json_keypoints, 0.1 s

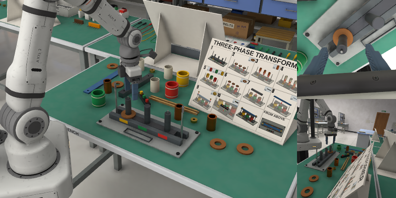R 424 216 943, 0 0 -100, 15 -99 0, 70. Base. Camera 211 -916 1620, 20 83 -52, 97 -24 0
{"arm": {"points": [424.2, 216.3, 1062.5, 417.0, 260.8, 942.6, 430.9, 172.1, 942.5]}, "base": [0.0, 0.0, 0.000]}

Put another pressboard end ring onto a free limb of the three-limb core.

{"arm": {"points": [465.2, 183.7, 1098.3, 454.5, 231.4, 978.4, 475.4, 136.3, 978.3]}}
